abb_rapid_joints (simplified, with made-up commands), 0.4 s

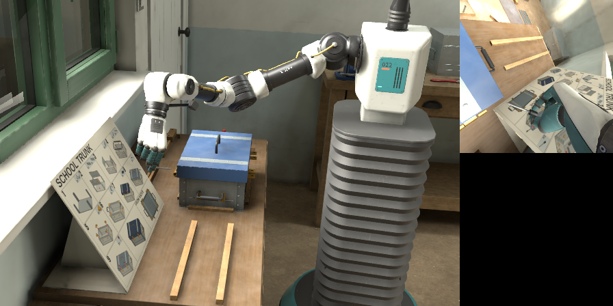R joints 35 58 70 59 -82 -49, 470 -646 167, -7 -32 -94, 88 42 -21, 0, tips 14 36 124, 17 57 125, 6 44 65, -9 38 59, -20 38 54. Torso joints 311. Base. Camera 1734 -182 765, -91 -17 -38, -21 98 4
MoveAbsJ [34.5,58.3,70.1,58.7,-81.8,-49.2], v10, fine, tool0;
g_MoveTo 0.0;
Set_thumb [13.9,35.7,124.4];
Set_index [17.3,56.6,125.2];
Set_middle [6.5,43.7,65.5];
Set_ring [-9.4,38.4,59.0];
Set_little [-20.4,37.9,54.2];
Set_torso [311.2];
Set_base [0.0,0.0,0.0];

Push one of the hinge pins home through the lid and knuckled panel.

MoveAbsJ [34.2,58.6,70.5,59.0,-81.6,-48.9], v200, fine, tool0;
Set_thumb [16.1,50.9,119.1];
Set_index [18.7,41.8,119.1];
Set_middle [6.4,43.7,65.2];
Set_ring [-9.6,38.3,58.5];
Set_little [-20.1,37.6,54.7];
Set_base [0.3,-16.9,5.5];
